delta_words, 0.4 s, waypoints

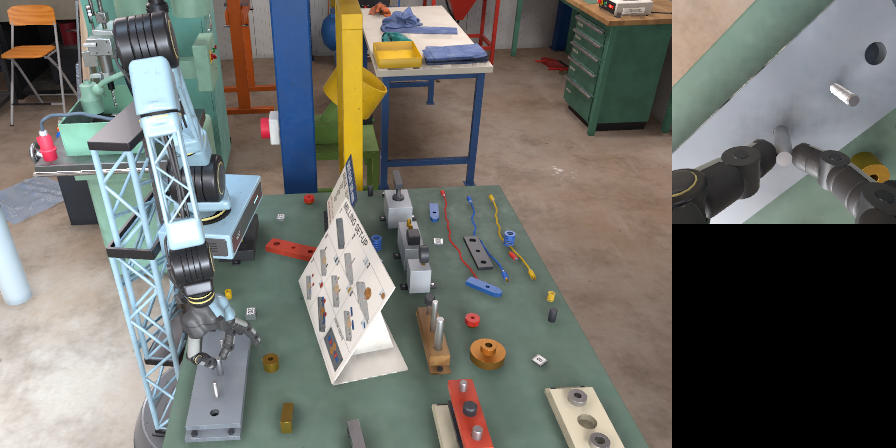R -305 1021 1054, 6 100 2, 67 -6 74, 10, tips 0 -18 175, 30 95 176, 0 16 177, -30 95 176. Base. Camera 1103, -1 53 85, 100 2 0

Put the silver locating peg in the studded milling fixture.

R up 2 tipaway 1 cw 1 tipleft 1 open 1t500499500m500501500 B500500500
